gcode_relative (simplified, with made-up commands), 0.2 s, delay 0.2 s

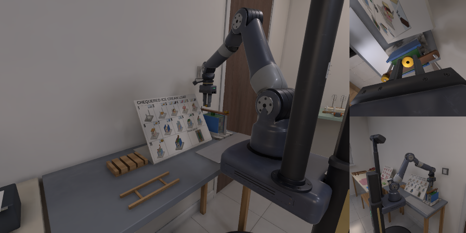R 525 -144 196, -1 1 -100, 99 -11 -1, 29. Base. Camera -186 622 385, 78 -57 -25, -59 -81 0

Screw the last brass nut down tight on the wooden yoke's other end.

G91 G1 X20.2 Y-5.5 Z-2.1 A-0.1 B-0.1 C3.6 S22.9
